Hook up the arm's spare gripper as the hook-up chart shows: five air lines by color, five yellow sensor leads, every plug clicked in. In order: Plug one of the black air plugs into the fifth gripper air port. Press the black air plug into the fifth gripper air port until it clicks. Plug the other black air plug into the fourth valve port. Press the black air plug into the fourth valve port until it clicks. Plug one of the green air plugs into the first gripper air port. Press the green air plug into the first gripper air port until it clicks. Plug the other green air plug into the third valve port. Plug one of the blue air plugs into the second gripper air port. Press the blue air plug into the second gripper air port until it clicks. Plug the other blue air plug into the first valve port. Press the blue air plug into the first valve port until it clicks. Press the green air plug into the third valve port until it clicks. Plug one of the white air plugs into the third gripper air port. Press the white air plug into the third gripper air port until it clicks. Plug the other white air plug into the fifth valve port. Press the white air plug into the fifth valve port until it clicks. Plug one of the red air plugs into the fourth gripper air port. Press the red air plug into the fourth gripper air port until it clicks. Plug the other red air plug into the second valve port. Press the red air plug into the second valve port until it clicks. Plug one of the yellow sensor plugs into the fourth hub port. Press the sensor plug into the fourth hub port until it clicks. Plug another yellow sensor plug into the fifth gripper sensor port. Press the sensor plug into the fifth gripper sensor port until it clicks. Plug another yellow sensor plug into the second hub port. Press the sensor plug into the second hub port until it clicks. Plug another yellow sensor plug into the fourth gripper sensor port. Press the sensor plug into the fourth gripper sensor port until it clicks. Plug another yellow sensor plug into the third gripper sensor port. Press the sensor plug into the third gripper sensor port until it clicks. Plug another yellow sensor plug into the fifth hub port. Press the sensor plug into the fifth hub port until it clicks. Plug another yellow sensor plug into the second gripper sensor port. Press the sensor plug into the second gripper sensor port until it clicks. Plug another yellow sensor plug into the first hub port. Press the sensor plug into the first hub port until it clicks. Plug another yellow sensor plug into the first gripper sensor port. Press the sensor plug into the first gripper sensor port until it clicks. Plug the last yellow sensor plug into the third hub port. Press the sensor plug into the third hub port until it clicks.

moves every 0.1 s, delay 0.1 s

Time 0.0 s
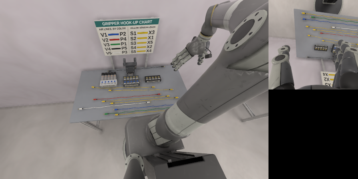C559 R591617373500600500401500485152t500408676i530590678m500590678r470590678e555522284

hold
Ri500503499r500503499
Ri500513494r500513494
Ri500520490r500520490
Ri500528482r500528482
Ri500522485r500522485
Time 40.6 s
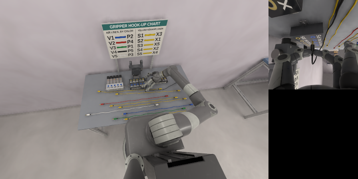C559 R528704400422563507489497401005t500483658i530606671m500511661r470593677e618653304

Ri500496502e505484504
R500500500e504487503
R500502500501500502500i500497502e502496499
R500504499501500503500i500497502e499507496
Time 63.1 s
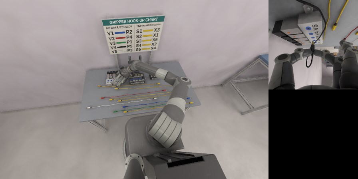C559 R455701411425565506490498401005t500483658i530594676m500511660r470606672e585644347

R498508502t500516489m500476484r500502499e499501500
Rt500513491i500497502m500481488r500501500e499501500
R500501500t500510493i500495502m500486492r500499500
Rt500509494i500497501m500488493r500499500
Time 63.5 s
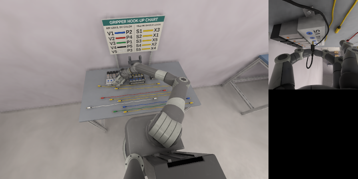C559 R454705412423563507489497401005t500483658i530594676m500511660r470606671e585645347

Ri500500499r500501499
R500501500i500503499r500505497
R500502501
R500504501501500499500
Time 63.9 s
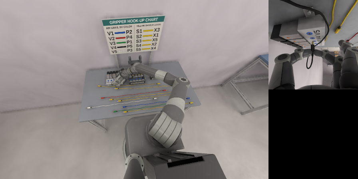C559 R454705412423563507489497401005t500483658i530592677m500511660r470601675e585645347

R500506501
R500507500501500499500
R500507500
R500506500
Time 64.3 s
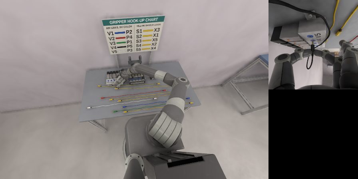C559 R454707412424564508489499401005t500483658i530594677m500512660r470606672e584646347

R500506500e499497502
R500507500t500510493i500501499m500485492r500502498e499494503
R500507500t500512492m500482490e498493504
Rt500513491m500480488e498496503
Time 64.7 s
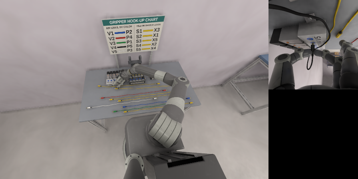C559 R454710412424564508489499401005t500483658i530594677m500512660r470605672e584645348

R500504500t500515490m500477485
Rt500517489m500475483
Rt500517488m500473482
hold
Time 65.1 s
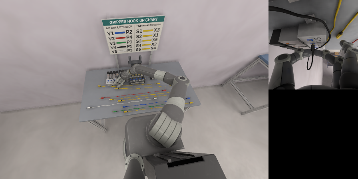C559 R454710412424564508489499401005t500483658i530595676m500512660r470602674e583643349

R500503500t500509494m500486492r500503498
R500501500t500501500m500499500r500501500
R499499500499500498500t500498500m500501500
R497498501498500495500t500497500m500503500
R496497501497500493500t500495500m500505500
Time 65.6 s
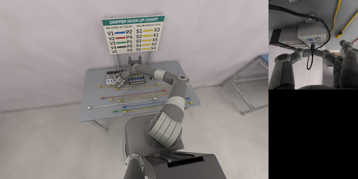C559 R454710412425566508488498401006t500482658i530595676m500512660r470602674e583642349

R495497501497500493500t500494500i500509496m500509500r500507496
R496497501498500494500t500495500i500516492r500513491
Rt500498500i500521488m500504500r500511492
Ri500519488r500510493
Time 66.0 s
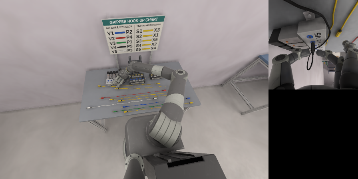C559 R452709412432573505488496401020t500477658i530605671m500520660r470610669e578633354

Rt500501500i500514489r500511491
Ri500509493r500510492
Rt500506500i500506495m500494499r500507494
Rt500505500
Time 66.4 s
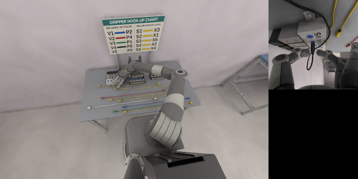C559 R452709412432573505488496401020t500477658i530623658m500520660r470620661e578633354

Rm500495500
Rt500503500m500495500
Rt500503500m500495500
Rt500499500m500499500
Rt500504497i500498502m500492495r500498502
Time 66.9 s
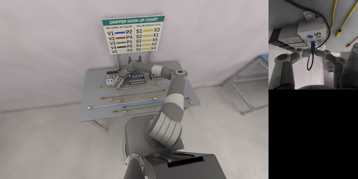C559 R452709412432573505488496401008t500482658i530625657m500514660r470625657e578633354

Rt500509493i500494505m500484489r500495505
Rt500514491i500491508m500477485r500491508
Ri500492507r500491507
Rt500515491i500492506m500477485r500492506
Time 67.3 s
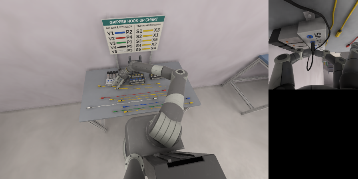C559 R452709412432573505488496401006t500483657i530620661m500512659r470620661e578633354

Rt500514492i500492506m500478487r500492506
Rt500511494i500491506m500483491r500492505
Rt500508496m500488494r500492505
Rr500493504
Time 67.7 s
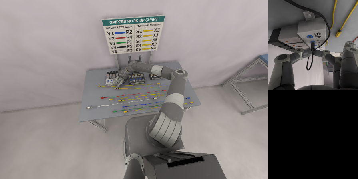C559 R452709412432573505488496401006t500483657i530608670m500512659r470610669e578633354

R500501500i500503498r500493504
R500503500
R501506500
R501509500t500510495i500505497m500485492r500497501
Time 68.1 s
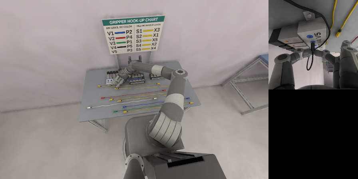C559 R452709412432573505488496401006t500483657i530603674m500512660r470602674e578633354

R500512500t500511494m500482490
R500513500t500513493m500480488r500498501
R500512500t500514492m500478486r500496501
R500507500t500516491m500475483
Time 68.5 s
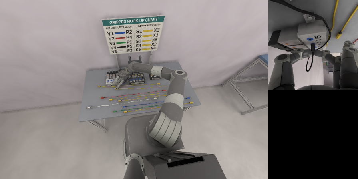C559 R452711413432573505488496401006t500483657i530607671m500513659r470598675e577634355

R500504500m500474483r500497501
R500501500
R500499500
R500498500
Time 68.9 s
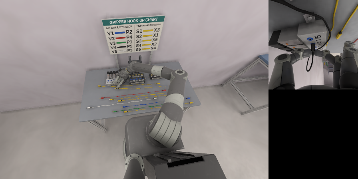C559 R453711413432573505488496401006t500483657i530607671m500512660r470595676e578633354

Rt500515491m500476484r500499501
Rt500512493i500499501m500481488r500496502
R500499500t500508495i500498501m500486492r500494502
Rt500507496m500488493r500497501
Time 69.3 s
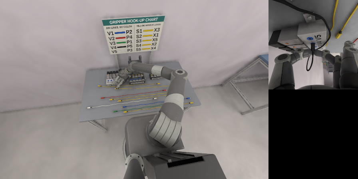C559 R453710412432573505488496401005t500483657i530607671m500512660r470594677e578633354

Rr500501500
Ri500499500m500487493r500503499
R500499499
Rt500508495i500498501m500486492r500502499
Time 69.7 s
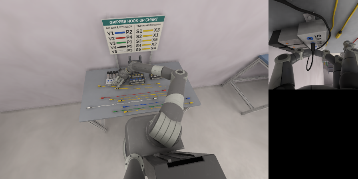C559 R453710412432573505488496401005t500483658i530604672m500512660r470592677e578633354

Rt500510495i500496502m500484491
Ri500495502
Rt500511494m500483490
R500499500t500508496m500487493
Rt500503499i500502499m500495498
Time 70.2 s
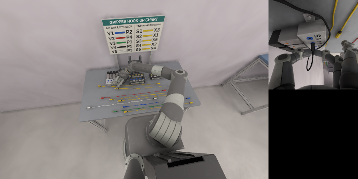C559 R453710412432573505488496401005t500483658i530599674m500512660r470594677e578633354

Rt500499500i500503499m500501500
Rt500498500m500502500
Rt500496500m500504500
Rt500495500m500505500
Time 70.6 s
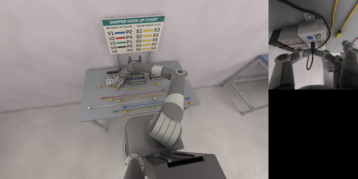C559 R453710412432573505488496401007t500482658i530602673m500513661r470594677e578633354

Rt500492500i500511493m500509500r500515492
Rt500495500i500515490r500517491
Ri500516489r500520488
Ri500513490r500516489
